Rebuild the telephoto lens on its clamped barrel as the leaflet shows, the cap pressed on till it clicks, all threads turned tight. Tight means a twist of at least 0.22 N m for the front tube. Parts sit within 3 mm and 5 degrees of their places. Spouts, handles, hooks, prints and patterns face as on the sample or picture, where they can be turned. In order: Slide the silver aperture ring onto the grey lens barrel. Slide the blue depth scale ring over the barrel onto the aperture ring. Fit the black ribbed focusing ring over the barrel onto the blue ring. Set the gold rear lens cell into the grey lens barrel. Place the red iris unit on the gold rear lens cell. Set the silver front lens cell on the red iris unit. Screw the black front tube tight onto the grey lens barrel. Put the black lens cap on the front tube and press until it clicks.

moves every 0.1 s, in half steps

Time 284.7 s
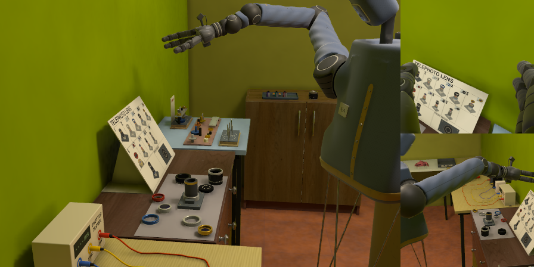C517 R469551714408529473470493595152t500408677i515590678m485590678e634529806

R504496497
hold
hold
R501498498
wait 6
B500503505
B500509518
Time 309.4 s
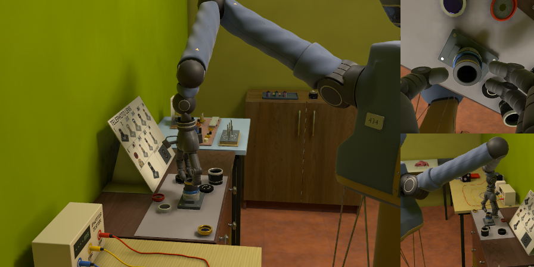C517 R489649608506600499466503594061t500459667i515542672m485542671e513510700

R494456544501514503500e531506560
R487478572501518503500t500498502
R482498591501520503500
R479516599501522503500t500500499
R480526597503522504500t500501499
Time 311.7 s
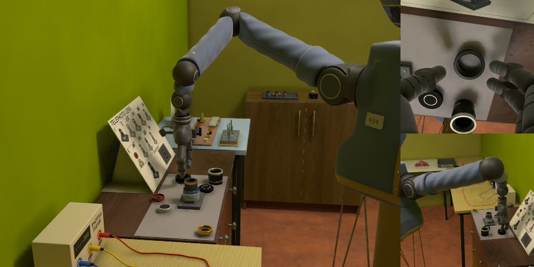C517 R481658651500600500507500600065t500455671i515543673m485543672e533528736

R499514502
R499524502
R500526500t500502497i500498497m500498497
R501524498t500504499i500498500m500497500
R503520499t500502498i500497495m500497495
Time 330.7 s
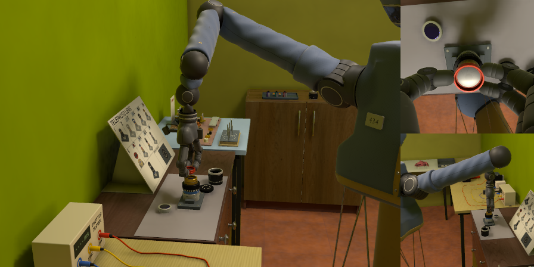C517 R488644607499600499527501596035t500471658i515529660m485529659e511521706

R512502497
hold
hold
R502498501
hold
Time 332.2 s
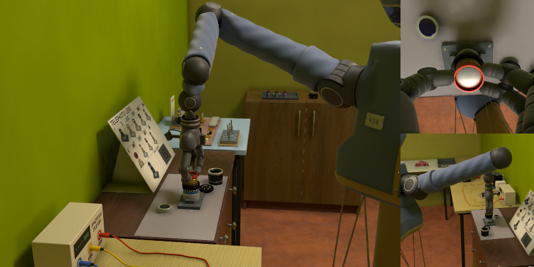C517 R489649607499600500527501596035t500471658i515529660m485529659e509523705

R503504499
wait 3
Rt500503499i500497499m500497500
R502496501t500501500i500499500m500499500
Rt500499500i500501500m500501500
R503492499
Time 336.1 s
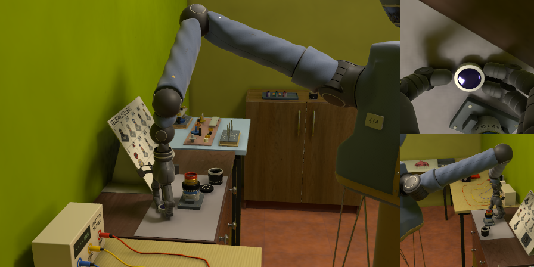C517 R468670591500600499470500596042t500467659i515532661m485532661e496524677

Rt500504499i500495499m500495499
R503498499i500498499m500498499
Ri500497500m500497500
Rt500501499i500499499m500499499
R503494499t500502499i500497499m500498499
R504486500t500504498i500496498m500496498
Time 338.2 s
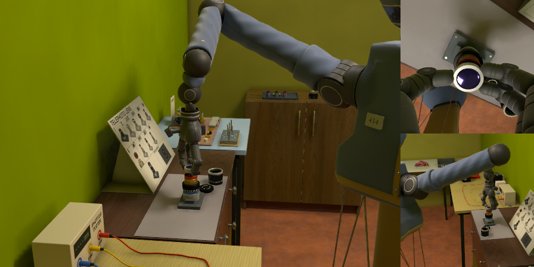C517 R489643607500600499470501595035t500470658i515528660m485528659e512518706

hold
R502500501
R502504501
R502506501
R503506499
R503506499
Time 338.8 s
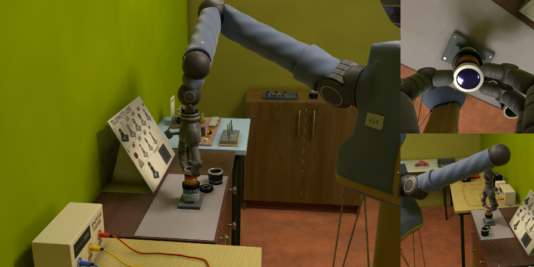C517 R489644607500600499470501595035t500470658i515528660m485528659e512518705

R503504499
R503504499
R503504499
R503506499
R503504499
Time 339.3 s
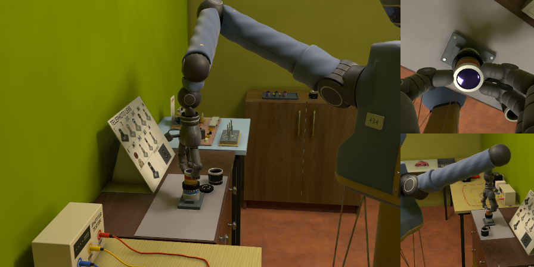C517 R489647607500600499470501595035t500470658i515528660m485528659e511519705

hold
R504498502
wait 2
Ri500497499
R503496499t500501500i500499500m500499500
Rt500499500i500501500m500501500
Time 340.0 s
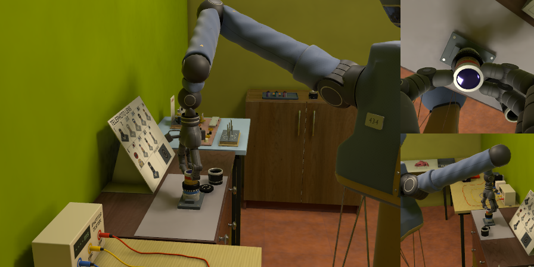C517 R489647607500600499470501595036t500470658i515528660m485529660e511519705

R503492499
R503482499t500498500i500502500m500502500
R504470500t500497500i500503500m500503500
R507462508t500494503i500508505m500508506
R512462521t500492509i500508509m500510511
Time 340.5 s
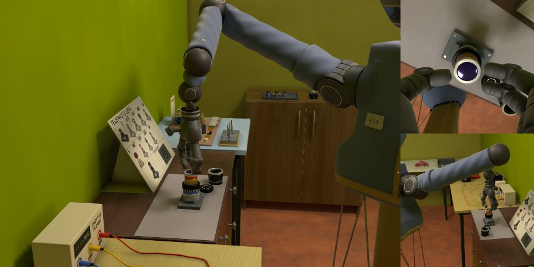C517 R490641608500600499470501595048t500464660i515535663m485535663e513518707

R523474544502498501500t500492510e523528558
R531488564i500506506m500505505
R539502579500498500500t500497503m500502502
R540510582500498500500t500496502
R534514563t500499500
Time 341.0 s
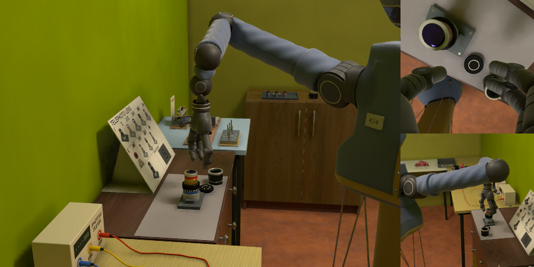C517 R499641625499600498468502595064t500456670i515542671m485542671e522533728

R524510543t500501499
R516508530504498500500t500501499
R517508528e515536529
R516508530e522520528
R516506530e525514530
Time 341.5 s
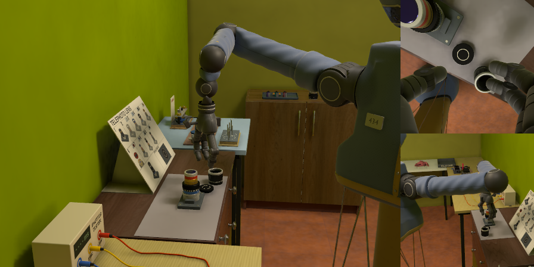C517 R503644634500600499467501594063t500457669i515542671m485542671e527543737

R517508528e524514527
R515508528e524512527
R514508527e527502527
R516508526e532482522
R518510527500498500500e538462518
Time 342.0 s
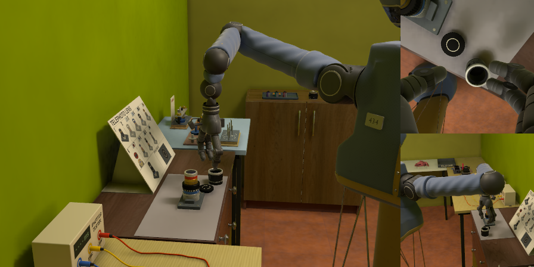C517 R507647641500600499467501594063t500457669i515542671m485542671e534543743

R521512530e545436513
R523518536500498500500e551420509
R517516533e545426504
R512512521e531444500
R506506510e516468499
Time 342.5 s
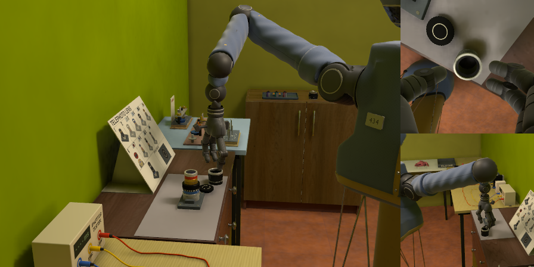C517 R510651648499600500466500594063t500457669i515542671m485542671e544526744

R505504503
R503500499500498500500
hold
hold
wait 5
R502504496
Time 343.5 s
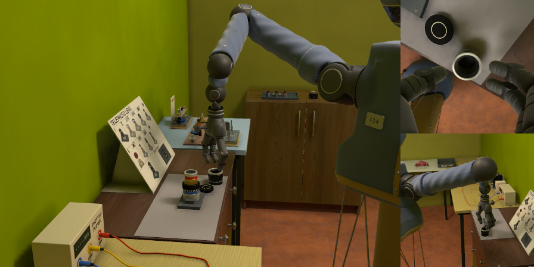C517 R511652648500600499465500594063t500457669i515542671m485542671e544525744

R503512495
R504522495
R504526497t500501498i500498498m500498498
R503528499t500503500i500497500m500497500
R503526499t500502498i500497495m500497495
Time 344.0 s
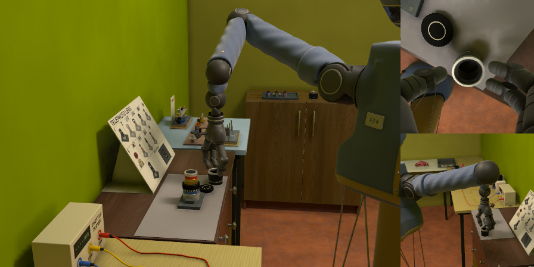C517 R511658648500600499465500594060t500458668i515541670m485541670e541530743

R503524499t500502499i500499500m500499500
R503518499t500503500i500498500m500498500
R503512499t500502496i500498495m500498495
R503508499t500502497i500500499m500500499
R501504498t500502499i500498499m500499499
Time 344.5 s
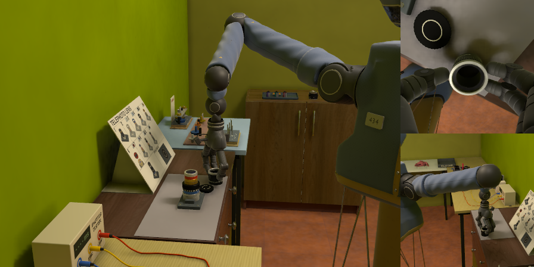C517 R511663648500600500465500594053t500462665i515537666m485537666e539534743

R501502498t500500498i500497495m500497494
Rt500502494i500496493
Rt500502494
Rt500501501i500501503m500501503
Rt500503503i500499504m500499504
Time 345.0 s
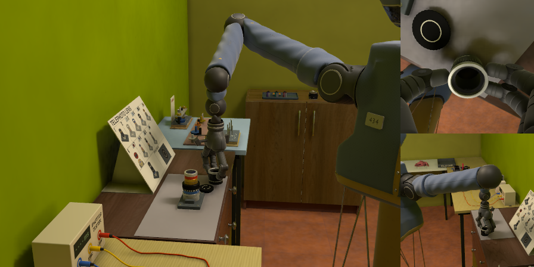C517 R511664648500600500465500594049t500463661i515535661m485535662e538535743

R503494499t500506502i500496502m500496502
R503486499m500495500
R504476497t500506496i500495496m500494496
R498462490500494500500i500495496
R494452481500486500500
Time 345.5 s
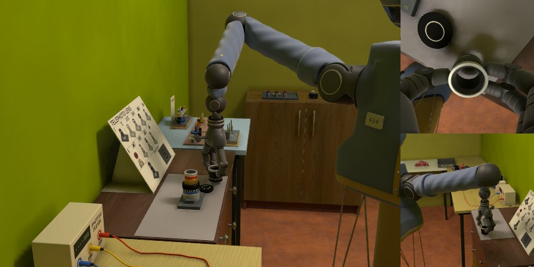C517 R510660647500600499464500593046t500465662i515533662m485534663e539532743

R485444466500476500500
R481442453500468500500t500506497
R481450453500468500500i500496498e466528479
R483458456500474500500e472496471
R484462459500476500500e484444459
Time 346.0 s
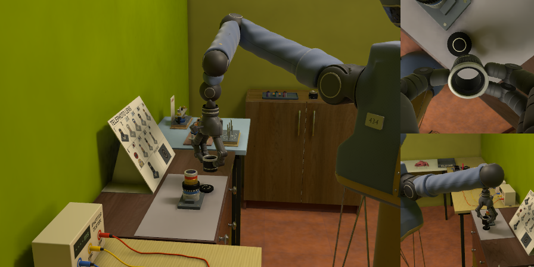C517 R505647637500600499442501582046t500465660i515533661m485534662e533533738

R481456453500472500500e490404439
R477456442500468500500e486412433
R472456435500464500500
R467460431498462499500
R468466429498462499500
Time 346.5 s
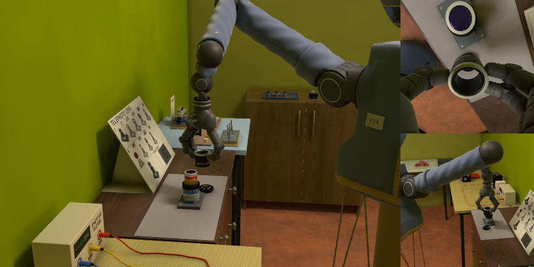C517 R498637623500600500421500561046t500465660i515533661m485534662e527509718

R469474431497462501500m500495497
R474484439497462501500
R479494452497462501500
R485498466498468499500
R493498479498476499500
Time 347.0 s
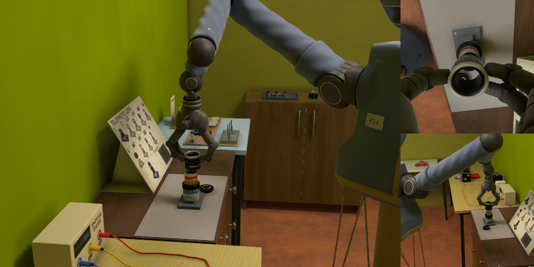C517 R490634608500600500405500531046t500465660i515533661m485534661e521500702

R497498488499486502500
R500500496
hold
R503498499
hold
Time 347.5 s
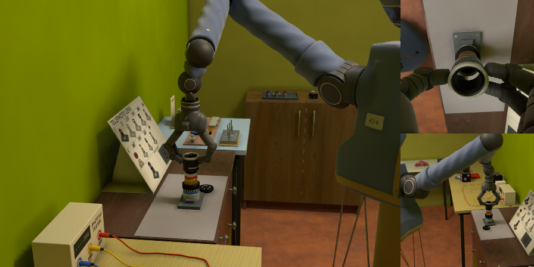C517 R489635607500600500403500525046t500465660i515533661m485534661e521499700

hold
hold
R503500499498500499500
R503504499
R503506499
R503506499
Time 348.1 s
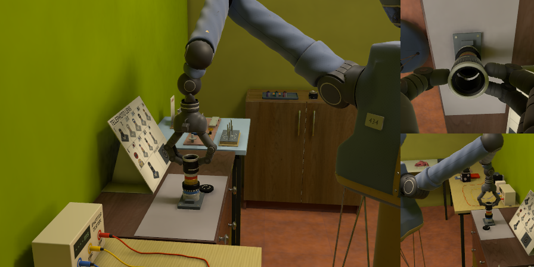C517 R489636607500600499403501525046t500465660i515533661m485534661e520500700

R503506499
R503506499
R503508499
R503512499499500502500
R502518501
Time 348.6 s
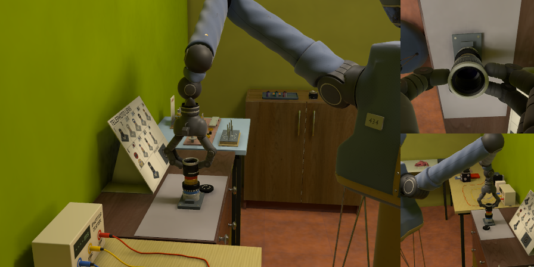C517 R489639606500600499403500525046t500465660i515533661m485534661e519502700

R502522501
R503522499t500507497
R503520499
R504516500
R504510500
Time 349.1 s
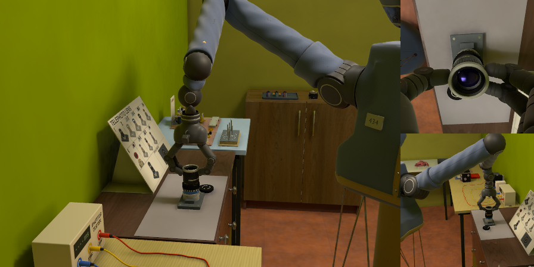C517 R489645607500600499403500525045t500466660i515533661m485534661e516504699

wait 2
Rt500504499i500497499m500497500
Rt500502499i500498499m500498500
hold
R502498501500508500500t500506498i500495499m500495499
R502498501500518500500t500508497i500493498m500493498
R502498501501534498500
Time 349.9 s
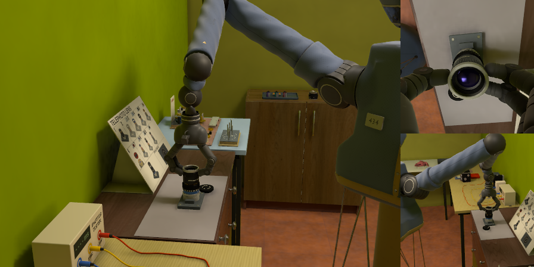C517 R489646607499600498405500531045t500465660i515533660m485534661e516505699

R502498501501550498500t500509496e491516505
R503498499500570500500t500509495i500493498m500493498
R503498499500588500500
R503498499500598500500e492522507
R503498499500600500500t500506497i500495499m500495499
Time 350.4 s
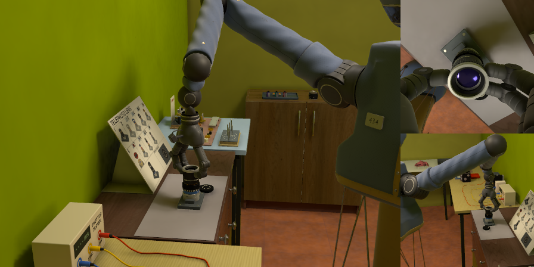C517 R489646607500600499444500583045t500466659i515533660m485533660e515507700

R503496499500600500500
R503496499500600500500t500508497m500494499
R503498499500602500500t500509496i500493498m500493498e492524512
R503498499499602502500
R503496499499600502500
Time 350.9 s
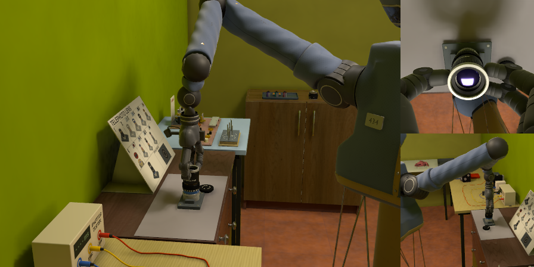C517 R488646607500600500532500595045t500465658i515533660m485533660e513511701

R503496499497600501500
R503496499498602499500e494524513
R503496499500602500500t500508497i500494498m500494498
R504496497500602500500t500509496m500493498
R504496497499602502500e497522512
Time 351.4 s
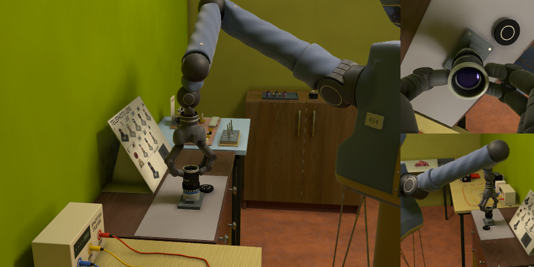C517 R488646607500600500595500532045t500465658i515533660m485533660e512514703

R503496499499600502500i500493498
R503496499499600502500
R503496499500602500500e496518509
R503496499500602500500
R503496499500600500500
